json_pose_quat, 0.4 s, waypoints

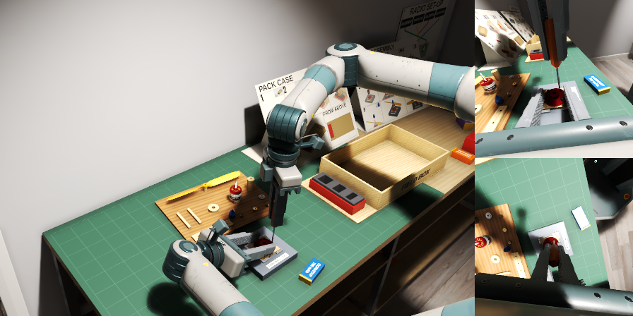R 523 -123 130, -1 0 -100, -54 84 0, 17. L 547 -112 48, -47 -80 -37, -86 51 0, 45. Base. Camera 392 681 835, 23 -80 -56, -95 -31 5
{"right": {"position": [0.523, -0.123, 0.130], "rotation": [0.003, 0.283, -0.959, 0.000], "gripper": 0.017}, "left": {"position": [0.547, -0.112, 0.048], "rotation": [0.489, 0.410, -0.718, 0.278], "gripper": 0.045}, "base": [0.000, 0.000, 0.000]}

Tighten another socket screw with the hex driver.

{"right": {"position": [0.523, -0.124, 0.125], "rotation": [0.004, 0.452, -0.892, 0.000], "gripper": 0.000}, "left": {"position": [0.547, -0.112, 0.047], "rotation": [0.488, 0.411, -0.719, 0.277]}}
